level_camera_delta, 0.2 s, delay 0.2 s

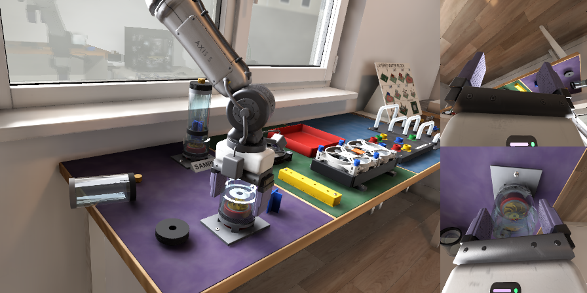R 66 299 526, 0 100 -1, 81 0 -58, 83. L 364 77 195, 0 100 0, -100 0 10, 94. Base. Camera 360, 4 36 93, 99 -10 0

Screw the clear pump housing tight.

R501499500500395500500 L500500500 B500500500
